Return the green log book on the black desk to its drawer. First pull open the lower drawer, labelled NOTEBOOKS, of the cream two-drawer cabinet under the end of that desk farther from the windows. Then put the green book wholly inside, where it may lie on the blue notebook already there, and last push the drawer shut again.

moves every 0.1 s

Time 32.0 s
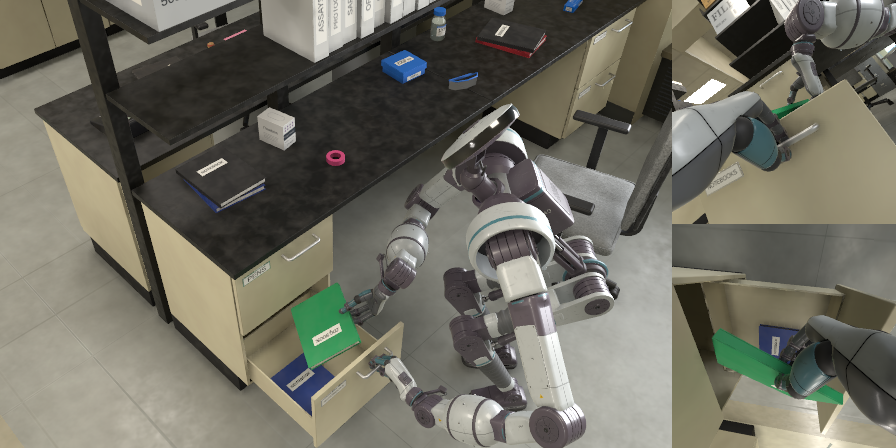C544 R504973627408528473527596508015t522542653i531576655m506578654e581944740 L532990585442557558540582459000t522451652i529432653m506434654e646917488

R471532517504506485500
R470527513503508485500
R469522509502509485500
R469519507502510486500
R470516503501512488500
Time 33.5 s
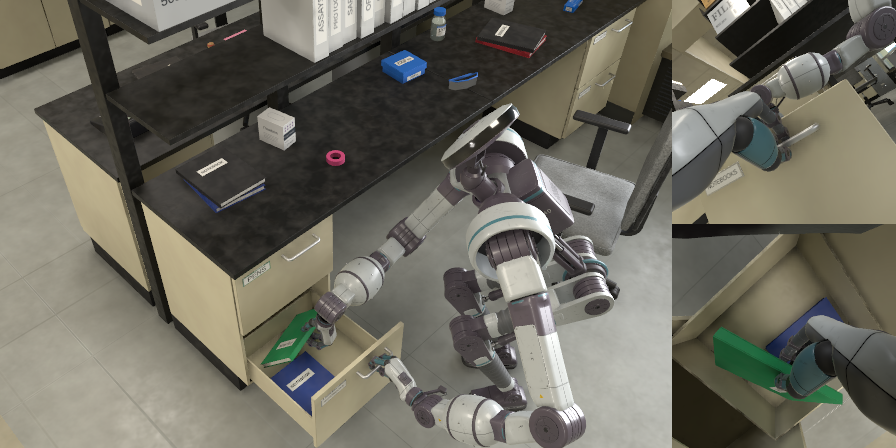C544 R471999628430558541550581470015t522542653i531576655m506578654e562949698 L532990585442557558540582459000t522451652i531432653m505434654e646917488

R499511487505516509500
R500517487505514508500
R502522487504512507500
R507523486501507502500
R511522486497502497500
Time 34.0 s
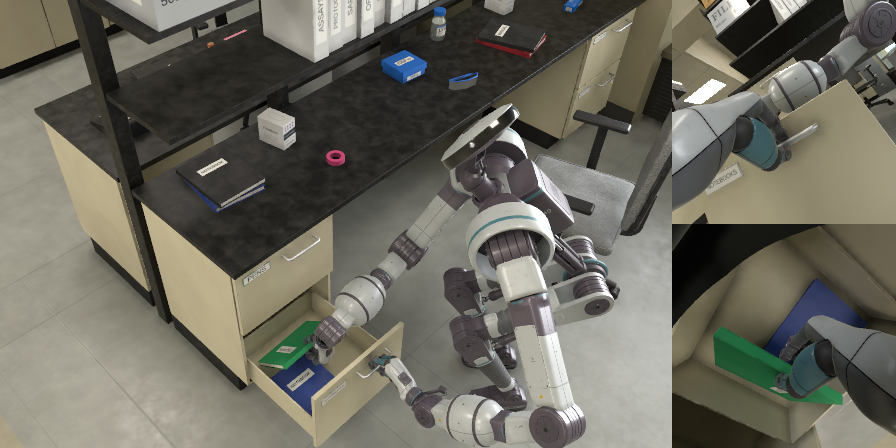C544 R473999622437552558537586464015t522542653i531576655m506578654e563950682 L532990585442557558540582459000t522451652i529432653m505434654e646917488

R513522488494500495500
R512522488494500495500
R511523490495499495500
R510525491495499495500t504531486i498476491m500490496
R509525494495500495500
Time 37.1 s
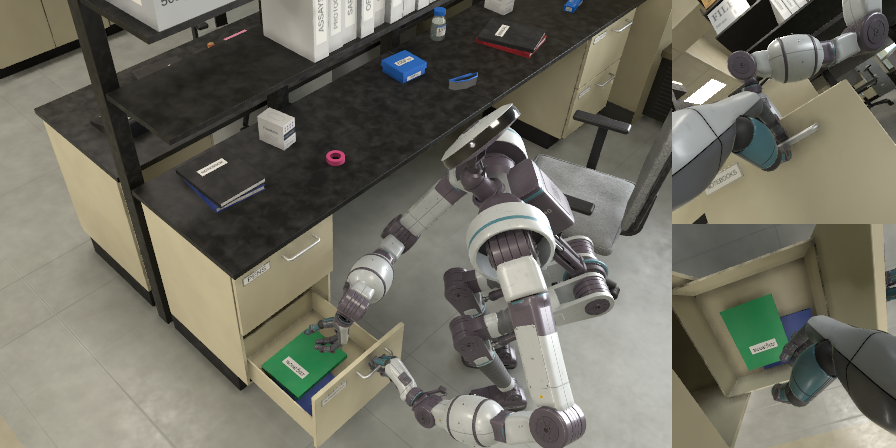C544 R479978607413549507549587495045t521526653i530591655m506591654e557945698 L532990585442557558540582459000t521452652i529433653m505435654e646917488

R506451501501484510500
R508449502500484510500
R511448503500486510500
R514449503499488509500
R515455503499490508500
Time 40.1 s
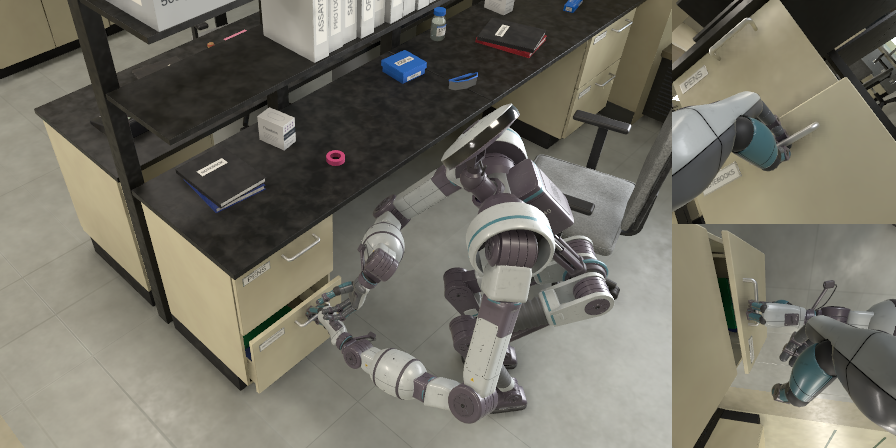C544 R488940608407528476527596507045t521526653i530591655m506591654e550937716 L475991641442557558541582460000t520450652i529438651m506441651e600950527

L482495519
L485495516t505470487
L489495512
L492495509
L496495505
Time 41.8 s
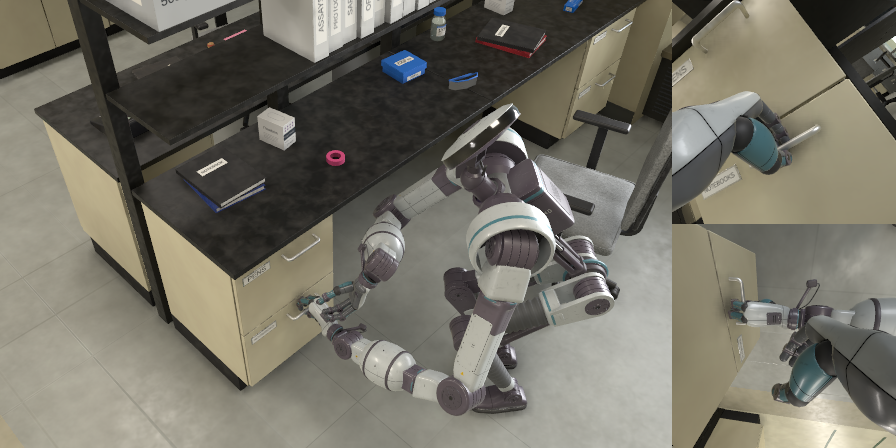C544 R488940608407528476527596507045t521526653i530591655m506591654e550937716 L468989649442557558540582460006t520459653i530431652m506434651e592952534

Lt502512500i500483503m500483503
L500500500t501513500i500485502m500484503
Lt500507501i500487502m500481504
Li500487502m499478504
Lt500499500i500487502m499477504
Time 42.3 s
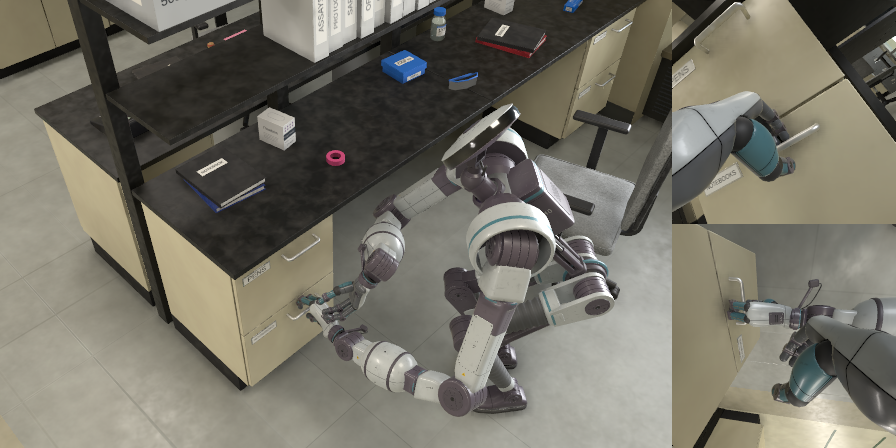C544 R488940608407528476527596507045t521526653i530591655m506591654e550937716 L469990647442557558541582460031t521471653i530418653m506422652e593952534

Lt500499500i500487502m499478504
Li500487502m499479504
R500500500 L496496504i500487502m499479504
L499492501m499479504
L503489497i500488502m499480504
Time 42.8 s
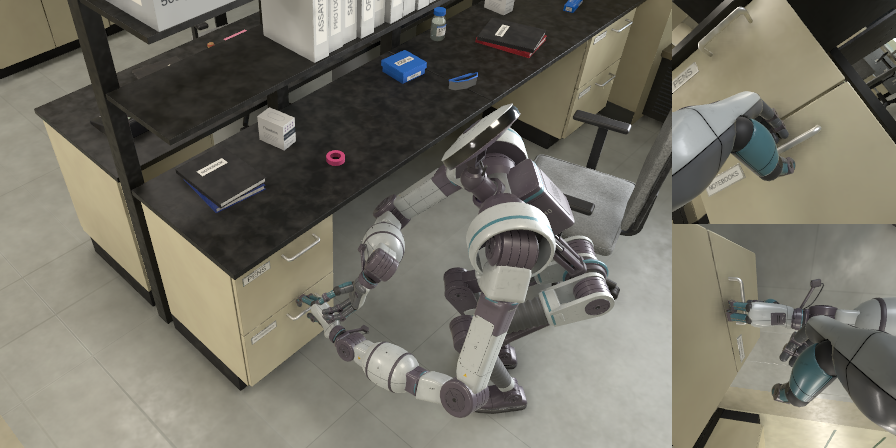C544 R488940607407528476527596507045t521526653i530591655m506591654e550937716 L470988646441556558540583461040t521470653i530410655m505409654e595952533

L510488490i500490501
L517491482m500491503
L522498477i500505499m501505500
L524503476i500510499m501514498
L524508476i500510499m500514497
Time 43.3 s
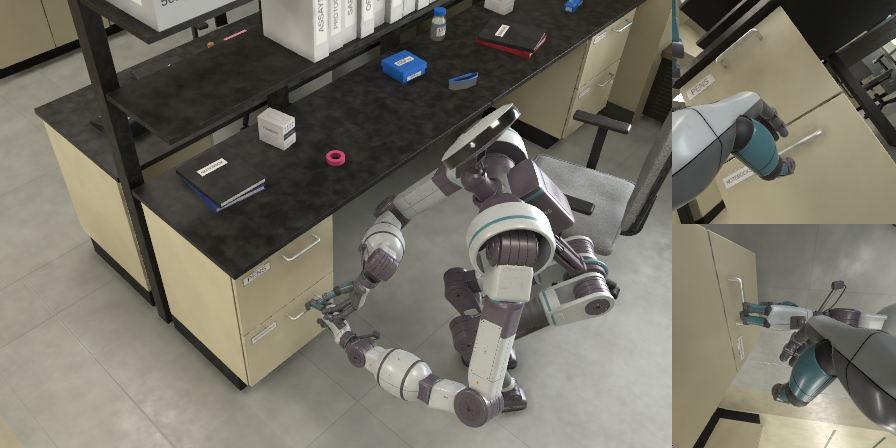C544 R488940608407528476527596507045t521526653i530591655m506591654e550937716 L481986636442557558541582460041t521470653i530410655m506407656e603949523

L523511477m500509498
L521511478
L519511480
L514509485m500501500
L509505491
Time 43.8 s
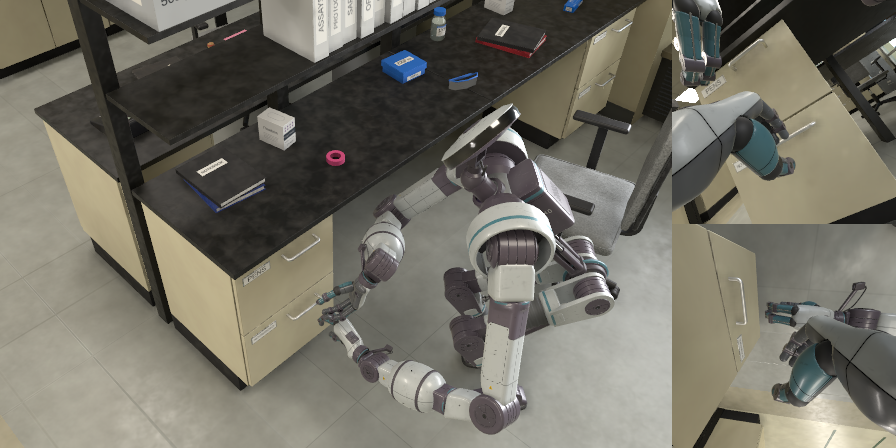C544 R488940608407528476527596507045t521526653i530591655m506591654e550937716 L490991626442557558541582460036t521470653i530413654m506414654e613946516

L504502496
hold
hold
hold
L500500500
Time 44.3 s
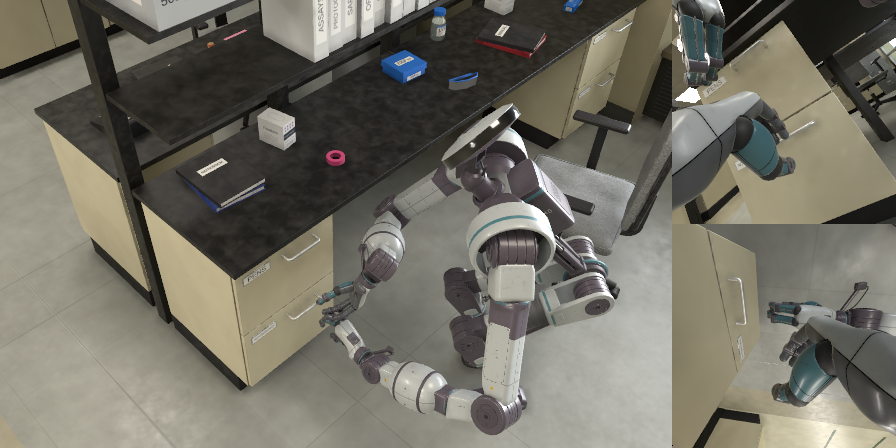C544 R488940607407528476527596507045t521526653i530591655m506591654e550937716 L491992626442557558541582460036t521470653i530413654m506414654e614945515

hold
hold
hold
hold
hold
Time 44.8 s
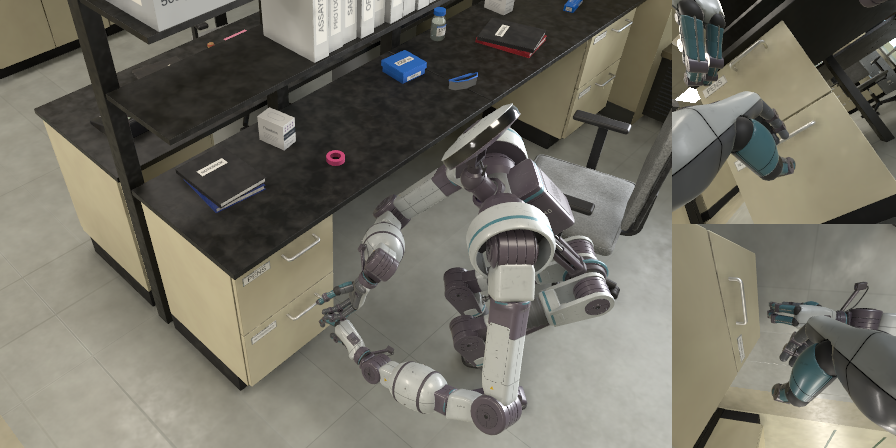C544 R488940608407528476527596507045t521526653i530591655m506591654e550937716 L491992626442557558541582460036t521470653i530413654m506414654e614945515

done
